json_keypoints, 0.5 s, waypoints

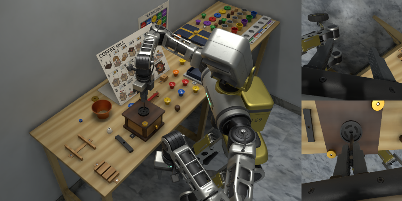R 361 -150 194, 0 0 -100, -58 -81 0, 7. L 301 260 183, 0 0 -100, 97 -26 0, 63. Base. Camera 430 829 1140, -7 -71 -70, -99 10 0
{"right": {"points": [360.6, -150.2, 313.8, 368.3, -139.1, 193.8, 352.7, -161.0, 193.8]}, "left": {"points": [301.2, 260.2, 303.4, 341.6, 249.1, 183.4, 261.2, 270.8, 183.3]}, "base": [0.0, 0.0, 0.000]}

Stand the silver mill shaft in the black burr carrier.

{"right": {"points": [363.9, -151.9, 300.7, 369.8, -143.8, 180.7, 358.1, -160.1, 180.7]}, "left": {"points": [301.1, 260.2, 303.4, 341.6, 249.2, 183.5, 261.1, 270.8, 183.3]}, "base": [-0.1, 0.0, 0.000]}
